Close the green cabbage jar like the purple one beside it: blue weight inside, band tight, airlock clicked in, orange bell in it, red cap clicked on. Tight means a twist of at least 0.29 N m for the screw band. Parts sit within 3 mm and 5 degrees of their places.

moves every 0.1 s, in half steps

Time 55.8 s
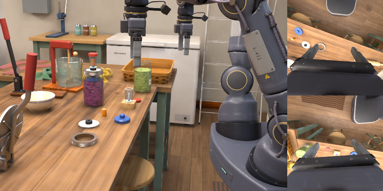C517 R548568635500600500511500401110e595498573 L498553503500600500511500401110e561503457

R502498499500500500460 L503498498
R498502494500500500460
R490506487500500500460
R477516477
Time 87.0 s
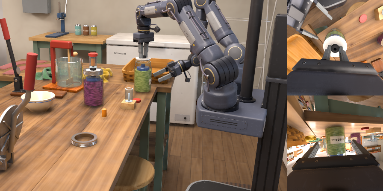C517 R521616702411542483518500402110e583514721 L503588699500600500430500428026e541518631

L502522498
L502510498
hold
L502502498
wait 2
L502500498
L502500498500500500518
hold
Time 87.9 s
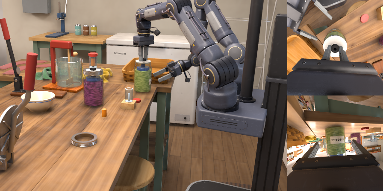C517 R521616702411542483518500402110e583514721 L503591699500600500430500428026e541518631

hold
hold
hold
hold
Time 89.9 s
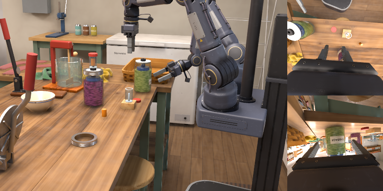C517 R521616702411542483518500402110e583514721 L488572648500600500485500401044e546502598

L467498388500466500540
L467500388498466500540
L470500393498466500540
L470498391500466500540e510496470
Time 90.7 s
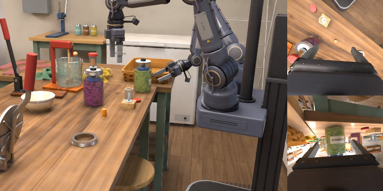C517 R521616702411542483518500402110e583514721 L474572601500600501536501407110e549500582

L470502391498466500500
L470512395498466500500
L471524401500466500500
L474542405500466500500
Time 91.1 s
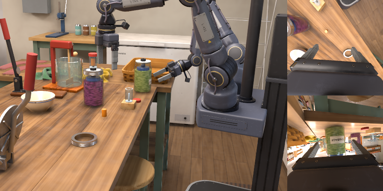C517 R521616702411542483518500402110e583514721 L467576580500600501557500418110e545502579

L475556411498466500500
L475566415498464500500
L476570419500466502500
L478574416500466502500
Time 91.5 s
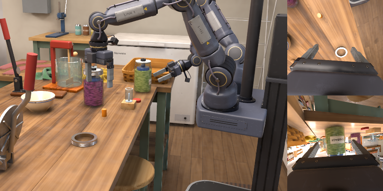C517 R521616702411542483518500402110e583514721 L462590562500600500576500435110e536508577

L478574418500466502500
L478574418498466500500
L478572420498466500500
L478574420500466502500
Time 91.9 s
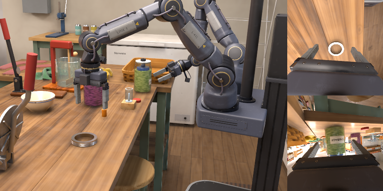C517 R521616702411542483518500402110e583514721 L457604547501600500588499453110e525517574

L479570424500468502500
L483564438500474500500
L487560453498480500500
L492548471498486502500
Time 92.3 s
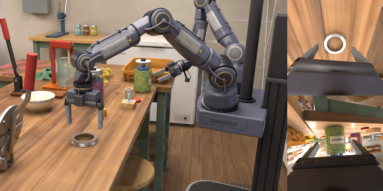C517 R521616702411542483518500402110e583514721 L453620532501600500596499473110e516529568

L498536484
L501522494
L502514500500500500500
hold
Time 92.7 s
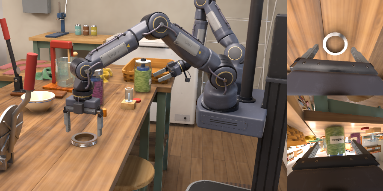C517 R521616702411542483518500402110e583514721 L453625531500600500597500475110e514533567

hold
hold
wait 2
L503498504
hold
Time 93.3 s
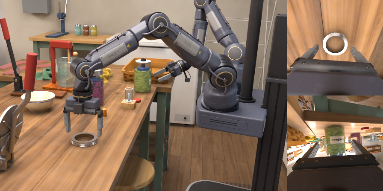C517 R521616702411542483518500402110e583514721 L453625531500600500597500475110e514533567

L503496504
hold
hold
hold
L502508500
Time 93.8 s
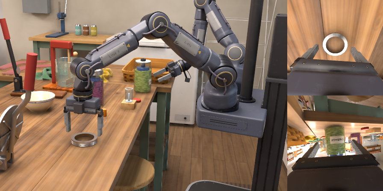C517 R521616702411542483518500402110e583514721 L453625532500600500597500475110e514532567

L502516502
L502526502
L502530502
L504526499
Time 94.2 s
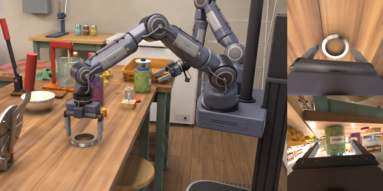C517 R521616702411542483518500402110e583514721 L453630532500600500597500475110e513535567

L504516499
L502506500
hold
hold
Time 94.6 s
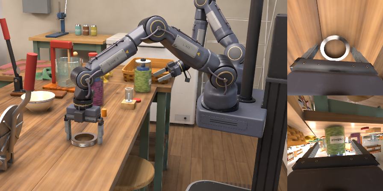C517 R521616702411542483518500402110e583514721 L453633532500600500597500475110e512536567

L502498502500500500460
L502498502500500500460
L502498502500500500460
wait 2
L502496500500500502460
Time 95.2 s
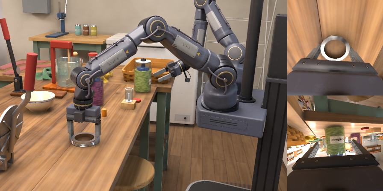C517 R521616702411542483518500402110e583514721 L453633532500600500597500475089e512536567

L502496500500500502490
L502498500500500500490
L502498502500500500490
hold
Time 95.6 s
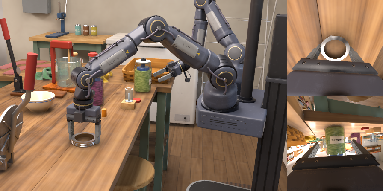C517 R521616702411542483518500402110e583514721 L453633532500600500597500475089e512536567

hold
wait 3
R496500501 L502490500
R488502500 L502482502
R477506495 L512474510
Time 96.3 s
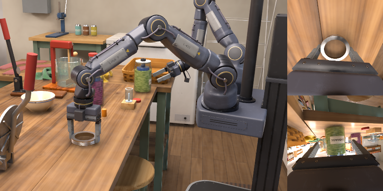C517 R520616702411542483518500402110e582514720 L453631532500600500597500475089e513535567

R469508494 L522468523500502500500
R463510493 L530462542500504500500
R459510494 L535462560500506500500
R456512492 L538464579500508500500
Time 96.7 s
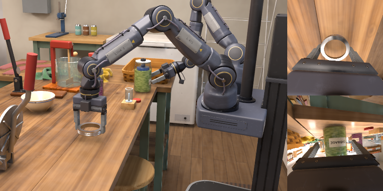C517 R512618700411542483518500402110e577517719 L458624540499600500596501472089e518525571

R458512492 L540466593500510498500
R460510492 L537468602500510498500
R465508493 L533470602500508500500
R473506496 L533470602500508500500
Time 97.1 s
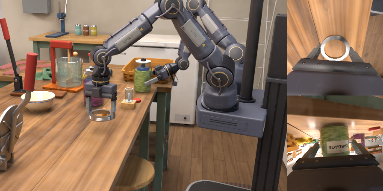C517 R503621698411542483519500402110e571520717 L466618560500600500594500466089e527514580

R486502500500500500460 L533470600500510500500
R494500499500500500460 L534468604500510500500
R500500500500500500460 L533468602500508500500
L533468602502508498500
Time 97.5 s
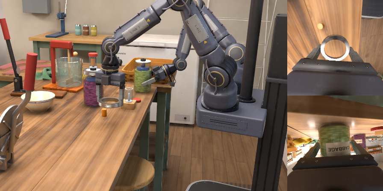C517 R501621698411542483518500402097e570521716 L472612582499600499592500460089e536507586

R502498500500500500460 L533470602502510498500
R502498500500500500490 L533470602500510500500
R502498500500500500490 L531470603500510500500
R502498500500500500490 L531468603500508500500
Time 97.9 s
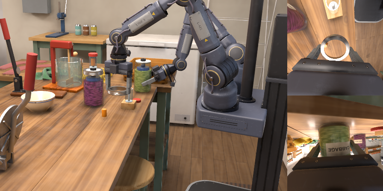C517 R501621698411542483518500402094e570521716 L479606603500600500589500454089e543503592

L533470602500508500500e526490537
L533470602500510500500e524492539
L533470600502510500500
L531470601502508500500
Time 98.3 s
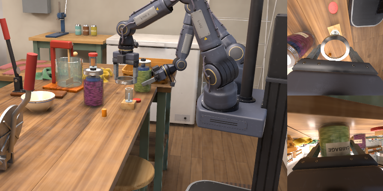C517 R501621698411542483518500402094e570521716 L485600624500600500585500448089e548501599

L533470602500508500500
L533470602500510500500
L533470602502510500500
L533470602502510500500
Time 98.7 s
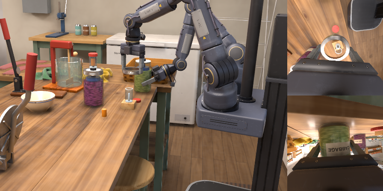C517 R501621698411542483518500402094e570521716 L492593646500600500582500442089e551501607

L531470601500508500500
L531470601500508500500
L533470598500508500500
L533470600500510500500
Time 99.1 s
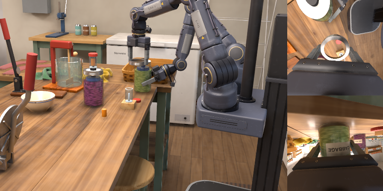C517 R501621698411542483519500402094e570521716 L498587667500600499578500438089e553504617

L531470601502510500500
L527472599502510500500
L522474596500508500500
L512484581500506500500
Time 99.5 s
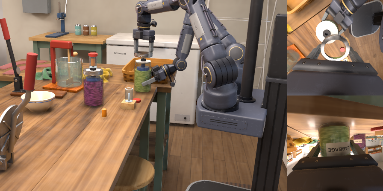C517 R501621698411542483519500402094e570521716 L503581688500600499574499432089e554510629

L506494566502506500500
L500506540
L497514521
L499514508500502500500
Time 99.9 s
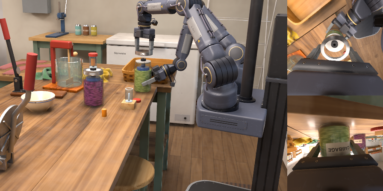C517 R501621698411542483519500402094e570521716 L504582699500600500572500430089e552516637

L500510502
L502504498
hold
hold
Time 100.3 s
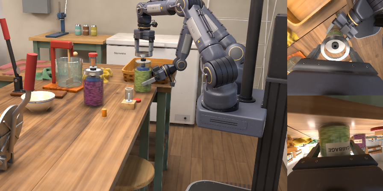C517 R501621698411542483519500402094e570521716 L504584699500600500571499430089e551517637

hold
hold
hold
L501500496
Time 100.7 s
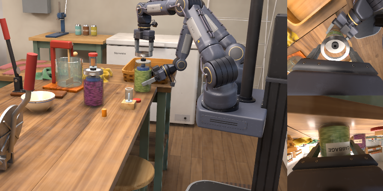C517 R501621698411542483519500402094e570521717 L504584699500600500571499430089e551517637

hold
L499500496
hold
hold
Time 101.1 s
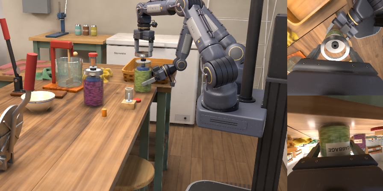C517 R501621698411542483519500402094e570521717 L503584699500600500571499430089e551517637

hold
L502504498
L502510498
L502520498
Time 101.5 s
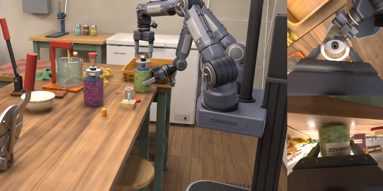C517 R501621698411542483519500402094e570521716 L503586699500600500571499430089e551517637

L502526498
L502526498
L502526498
L502522498
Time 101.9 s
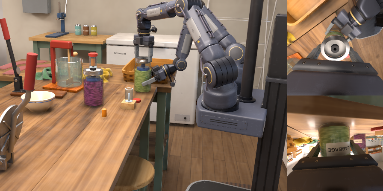C517 R501621698411542483518500402094e570521717 L504592699500600500571499430089e551518638

L502520498
L502512498
L502508498
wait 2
L502506498
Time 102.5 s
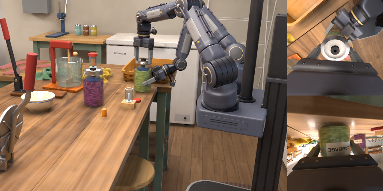C517 R501621698411542483519500402094e570521716 L503594699500600500571500430089e551518638

L502508498500506500500
L502508498500542500500
L502508498500582500500
L502508498500600500500
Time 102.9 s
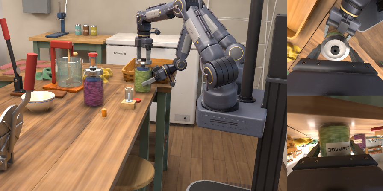C517 R501621698411542483518500402094e570521716 L503594699500600500540500408089e549518637

L502508498500606500500
L502508498500608500500
L502508498500606500500
L502508498500606500500
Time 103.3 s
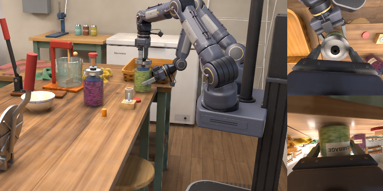C517 R501621698411542483519500402094e570521716 L503594699499600500465500406089e545518634

L502508498500606498500
L501508496500606498500
L501508496500606500500
L501508496500606500500
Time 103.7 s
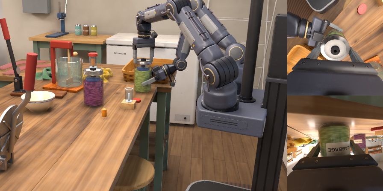C517 R501621698411542483518500402094e570521716 L503594699499600500410500457089e540519631

L501508496500608500500
L501508496498608500500
L501508496498606500500
L501508496498606500500
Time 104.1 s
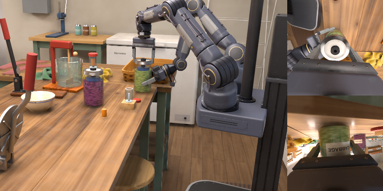C517 R501621698411542483518500402094e570521716 L504594699500600500405499531089e536520629

L501508496498608500500
L501508496500606500500
L499508496500608500500
L499508496498608500500
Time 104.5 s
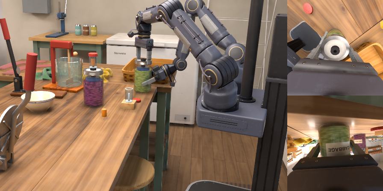C517 R501621698411542483518500402094e570521716 L504594699500600501453500588089e532522627

L499508496498606500500
L499508496498608500500
L499508496500608500500
L499508496500608500500
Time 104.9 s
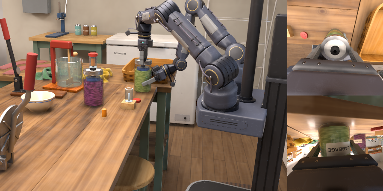C517 R501621698411542483518500402094e570521716 L504595699500600500527500596089e528525625

L500508498498604500500
L500508498498588500500
L500508498500564500500
L500508498500534500500
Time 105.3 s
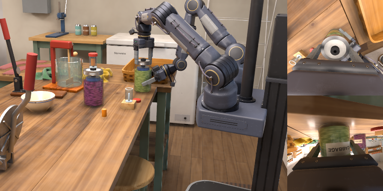C517 R501621698411542483518500402094e570521716 L504595699500600500571500570089e525527624

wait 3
L500504498
L500502498500500500518
L500500498
hold
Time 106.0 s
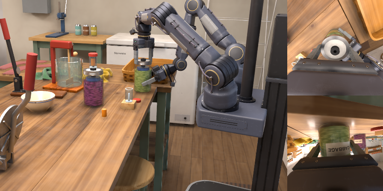C517 R501621698411542483518500402094e570521716 L504595699500600500575500566089e525527624

hold
hold
hold
L502498498500494500500
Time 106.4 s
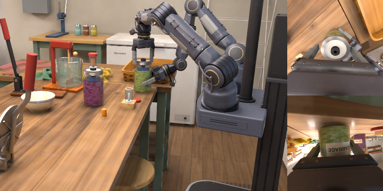C517 R501621698411542483519500402094e570521716 L503595699500600500575500566107e525527624

L502498498500458500500
L502498498500418500500
L502498498500398500500
L502500498500394500500
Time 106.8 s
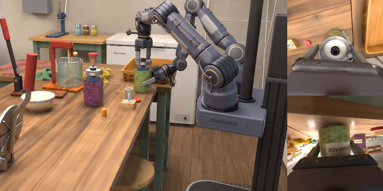C517 R501621698411542483519500402094e570521716 L503595699500600500545500589107e527525625

L502498498500394500500
L502498498500394500500
L502498498498392500500
L502498498498392500500
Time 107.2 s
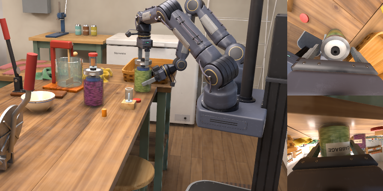C517 R501621698411542483519500402094e570521717 L503595699500600500460500592107e531523626

L502498500500394502500
L502498498500392502500
L502498498500394500500
L500498498500396500500
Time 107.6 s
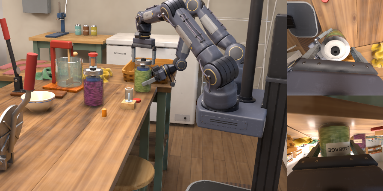C517 R501621698411542483519500402094e570521717 L504595699500600500407500538107e535521629

L500498498500392500500
L502500498500394500500
L502500498500394500500
L502498498500394502500
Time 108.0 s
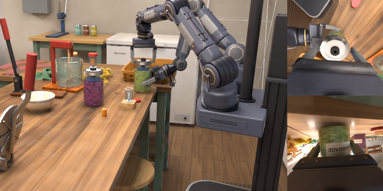C517 R501621698411542483519500402094e570521717 L503595699500600500404500470107e539519631

L502498498500396502500
L502498498500392500500
L502498498500392500500
L502498498500396500500
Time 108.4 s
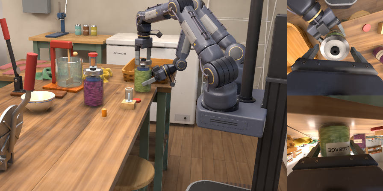C517 R501621698411542483519500402094e570521717 L503595699500600500460500408107e544518634

L502498498500414500500
L500500498500436500500
L500498498500466502500
L502498498
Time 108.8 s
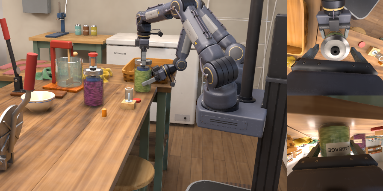C517 R501621698411542483519500402094e570521717 L503595699500600499506499400107e546518636

hold
L502500498502502500460
L502498498502500500460
L502498498500500500460
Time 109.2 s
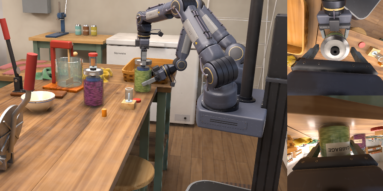C517 R501621698411542483519500402094e570521717 L504595699500600500508500400107e546518635

hold
L500500498500500500460
L499498496500500500460
L500500498500500500490
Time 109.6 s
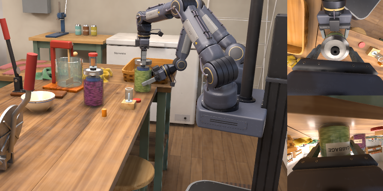C517 R501621698411542483519500402094e570521717 L504595699500600500507500400090e546518635

L502502498500500500490
L501506496500508500490
L501508496500544500500
L499508496500582500500
